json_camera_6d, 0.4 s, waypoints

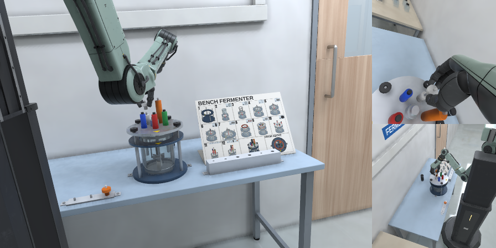R -170 -88 998, 8 97 24, -83 -7 55, 22, tips 20 35 148, 31 75 150, 9 77 150, -13 51 68. Base. Camera 439, -8 -97 -24
{"arm": {"position": [-0.170, -0.088, 0.998], "rotation": [-0.546, 0.243, -0.802, -0.834, -0.067, 0.548], "gripper": 0.022, "thumb": [0.020, 0.035, 0.148], "index": [0.031, 0.075, 0.150], "middle": [0.009, 0.077, 0.150], "ring": [-0.013, 0.051, 0.068]}, "base": [0.000, 0.000, 0.000]}

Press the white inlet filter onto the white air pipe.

{"arm": {"position": [-0.169, -0.083, 0.999], "rotation": [-0.547, 0.248, -0.799, -0.833, -0.067, 0.549], "gripper": 0.007, "thumb": [0.023, 0.067, 0.136], "index": [0.028, 0.058, 0.144], "middle": [0.008, 0.061, 0.143], "ring": [-0.013, 0.052, 0.068]}, "base": [0.000, 0.000, 0.000]}
